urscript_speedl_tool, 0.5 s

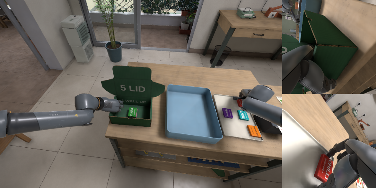R 625 632 482, 30 95 -7, 34 -4 94, 47, tips 17 3 124, 28 91 125, 6 44 75, -13 40 66. L -153 624 442, -4 81 59, -100 -8 3, 16, tips 16 -31 123, 25 -63 124, 6 -63 124, -14 -64 121. Base. Head 0 49. Camera 1435, 0 75 66, 100 0 0

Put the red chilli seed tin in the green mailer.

speedl(in_tool([0.000, 0.001, 0.001, 0.00, 0.00, 0.00]), a=5) # right
rq_move(154) # right
set_thumb([0.000, 0.014, 0.000]) # right
set_index([-0.001, -0.020, 0.000]) # right
set_middle([0.000, 0.000, 0.000]) # right
set_ring([0.000, 0.000, 0.000]) # right
speedl(in_tool([0.000, 0.000, 0.000, 0.00, 0.00, 0.00]), a=5) # left
rq_move(212) # left
set_thumb([0.000, 0.000, 0.000]) # left
set_index([0.000, 0.000, 0.000]) # left
set_middle([0.000, 0.000, 0.000]) # left
set_ring([0.000, 0.000, 0.000]) # left
set_base([0.000, 0.000, 0.000])
set_head([0.00, 0.00])
